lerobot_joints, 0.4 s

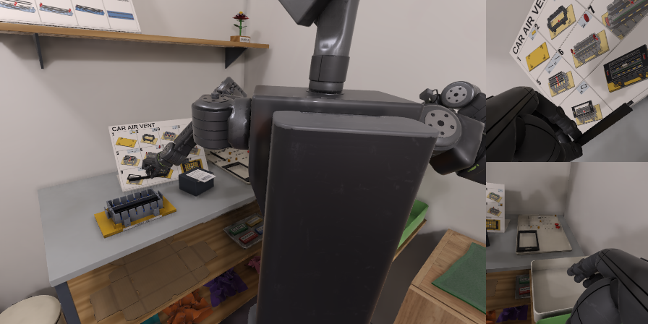R joints -40 67 65 141 106 -72 35, 325 -269 359, -11 51 -85, 98 18 -2, 81, tips 13 -10 103, 18 89 104, 3 90 105, -11 90 102, -24 88 86. L joints 96 -1 137 101 19 -31 -143, 452 554 108, 4 39 -92, -58 -74 -34, 0, tips 13 -32 104, 21 -44 106, 5 -46 105, -8 -35 52, -18 -34 47. Torso joints 787. Base. Camera -432 115 578, 92 6 -40, 8 -100 4
{"right_j1.pos": -39.8, "right_j2.pos": 67.1, "right_j3.pos": 65.3, "right_j4.pos": 140.7, "right_j5.pos": 105.7, "right_j6.pos": -72.5, "right_j7.pos": 35.2, "right_grip.pos": 100, "right_thumb_x.pos": 12.6, "right_thumb_y.pos": -10.3, "right_thumb_z.pos": 103.3, "right_index_x.pos": 17.7, "right_index_y.pos": 89.0, "right_index_z.pos": 104.3, "right_middle_x.pos": 3.3, "right_middle_y.pos": 89.5, "right_middle_z.pos": 105.3, "right_ring_x.pos": -10.5, "right_ring_y.pos": 89.9, "right_ring_z.pos": 102.2, "right_little_x.pos": -23.6, "right_little_y.pos": 87.9, "right_little_z.pos": 85.7, "left_j1.pos": 95.8, "left_j2.pos": -0.9, "left_j3.pos": 137.4, "left_j4.pos": 101.0, "left_j5.pos": 19.4, "left_j6.pos": -31.2, "left_j7.pos": -142.9, "left_grip.pos": 0, "left_thumb_x.pos": 12.7, "left_thumb_y.pos": -32.2, "left_thumb_z.pos": 104.5, "left_index_x.pos": 20.6, "left_index_y.pos": -43.9, "left_index_z.pos": 105.5, "left_middle_x.pos": 5.4, "left_middle_y.pos": -46.5, "left_middle_z.pos": 105.1, "left_ring_x.pos": -8.2, "left_ring_y.pos": -34.7, "left_ring_z.pos": 52.5, "left_little_x.pos": -18.3, "left_little_y.pos": -33.7, "left_little_z.pos": 47.4, "t1.pos": 787.1, "forward.pos": 0.0, "left.pos": 0.0, "turn_left.pos": 0.0}

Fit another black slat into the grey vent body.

{"right_j1.pos": -39.6, "right_j2.pos": 67.5, "right_j3.pos": 65.6, "right_j4.pos": 140.5, "right_j5.pos": 106.0, "right_j6.pos": -72.7, "right_j7.pos": 35.4, "right_grip.pos": 100, "right_thumb_x.pos": 12.5, "right_thumb_y.pos": -10.3, "right_thumb_z.pos": 103.3, "right_index_x.pos": 17.8, "right_index_y.pos": 89.0, "right_index_z.pos": 104.3, "right_middle_x.pos": 3.3, "right_middle_y.pos": 89.5, "right_middle_z.pos": 105.3, "right_ring_x.pos": -10.6, "right_ring_y.pos": 89.9, "right_ring_z.pos": 102.2, "right_little_x.pos": -23.7, "right_little_y.pos": 87.8, "right_little_z.pos": 85.8, "left_j1.pos": 85.7, "left_j2.pos": 5.0, "left_j3.pos": 138.6, "left_j4.pos": 110.0, "left_j5.pos": 23.7, "left_j6.pos": -63.3, "left_j7.pos": -132.0, "left_grip.pos": 0, "left_thumb_x.pos": 14.1, "left_thumb_y.pos": -35.5, "left_thumb_z.pos": 103.6, "left_index_x.pos": 19.9, "left_index_y.pos": -41.5, "left_index_z.pos": 104.7, "left_middle_x.pos": 5.1, "left_middle_y.pos": -44.5, "left_middle_z.pos": 104.8, "left_ring_x.pos": -8.3, "left_ring_y.pos": -34.7, "left_ring_z.pos": 51.8, "left_little_x.pos": -18.2, "left_little_y.pos": -33.7, "left_little_z.pos": 47.4, "t1.pos": 784.3, "forward.pos": 0.1, "left.pos": 0.0, "turn_left.pos": 0.0}
